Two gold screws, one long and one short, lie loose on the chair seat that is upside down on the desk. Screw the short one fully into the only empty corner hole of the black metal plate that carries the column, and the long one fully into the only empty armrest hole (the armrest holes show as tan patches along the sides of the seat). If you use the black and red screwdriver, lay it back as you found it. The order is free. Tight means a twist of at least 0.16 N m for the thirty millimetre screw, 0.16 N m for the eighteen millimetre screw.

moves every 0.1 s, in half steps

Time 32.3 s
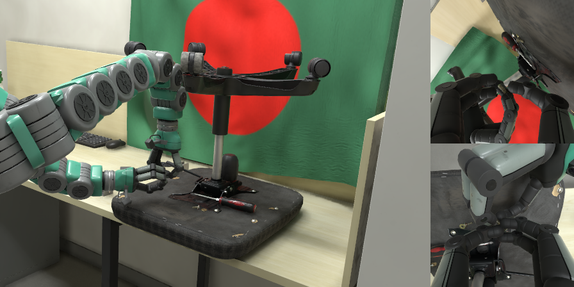C515 R473615574500600500416500555000t500494629i512505630m488500628e452537515 L475615568598500522485574566016t500517630i512485631m488484630e378566525

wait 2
Lt500495500i500505500m500504501
hold
Lt500495500i500505500m500505500
Lt500496500i500506500m500506500
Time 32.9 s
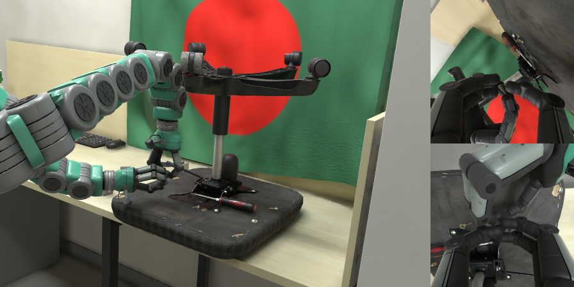C515 R473615574500600500416500555000t500494629i512505630m488500628e452537515 L475615568598500522486574566007t500513630i512489631m488488631e378566525

Lt500496500i500505500m500505500
Lt500496500i500505500m500505500
Rt500504499i500491494m500499500 Lt500496500m500505500
Lt500500499i500501499m500501499
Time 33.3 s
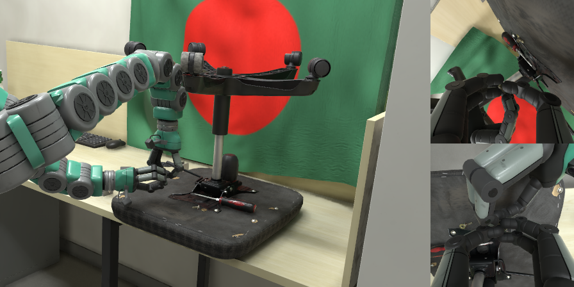C515 R473615574500600500416500555000t500494629i512505630m488500628e452537515 L475615568598500522486573566000t500509630i512495631m488493632e378566525

Lt500499497i500502498m500503497
Lt500496496i500503497m500504496
Lt500495496i500504497m500505497
Lt500496498
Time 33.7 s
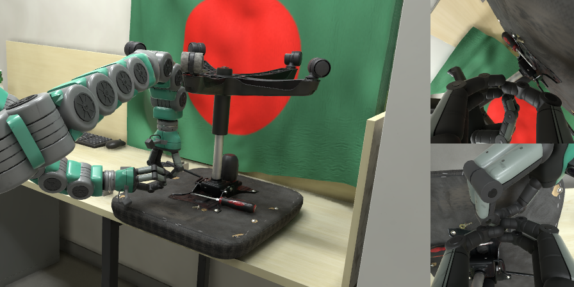C515 R473615574500600500416500555000t500494629i512505630m488499628e452537515 L475615568598500522486573566000t500507628i512497629m488494630e378566525

Lt500496498i500503499
hold
Lt500498499i500501500m500503499
Lt500500501i500499501m500502500
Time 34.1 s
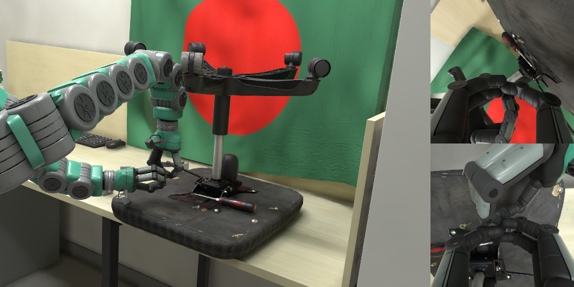C515 R473615574500600500416500555000t500494629i512505630m488499628e452537515 L475615568598500522486573566000t500507628i512498629m488494630e378566525

hold
Lt500499500
hold
Rt500502499i500496497
Rt500501500i500499500m500501500
Rt500499500i500501500
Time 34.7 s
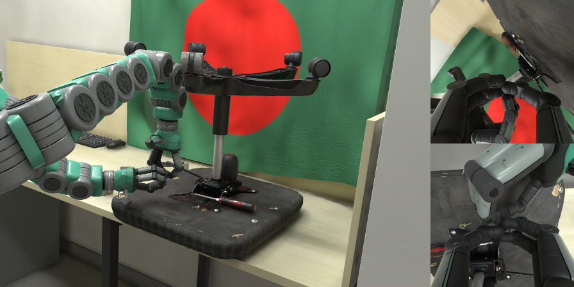C515 R473615574500600500416500555000t500494629i512505630m488500628e452537515 L475615568598500522485574566000t500507629i512497630m488494630e378566525

Rt500498500i500502500m500502500
Rt500497500i500503500m500503500
Rt500497500i500503500m500503500
Rt500490501i500510500m500513501
